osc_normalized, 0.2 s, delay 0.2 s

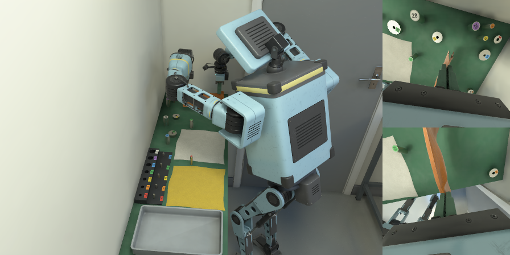R 464 -45 166, 0 1 -100, 72 -69 -1, 2. L 594 92 166, 0 0 -100, 72 -70 1, 2. Base. Camera -720 1088 1148, 63 -49 -60, -62 -78 0

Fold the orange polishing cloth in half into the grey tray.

[-0.005, 0.050, 0.117, 0.000, 0.000, 0.000, 0.95, -0.005, 0.051, 0.116, 0.000, 0.000, 0.000, 0.97, 0.000, 0.000, 0.000]
